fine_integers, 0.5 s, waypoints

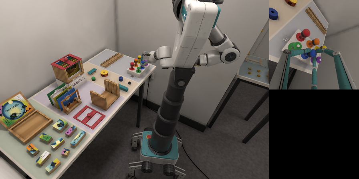R 211 -417 900, 50 -58 -65, -44 -81 39, 22, tips 0 -19 198, 10 6 199, -18 12 199. Base. Camera 180 680 1595, 5 -74 -68, -99 -11 4
21115,-41700,89988,24105,-3925,8644,2193,0,-1908,19828,974,609,19899,-1815,1159,19889,0,0,0

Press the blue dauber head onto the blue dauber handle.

21070,-41646,88530,24159,-3985,8700,2639,-100,845,18774,-2318,-1299,18097,1807,-1528,17879,-12,29,1
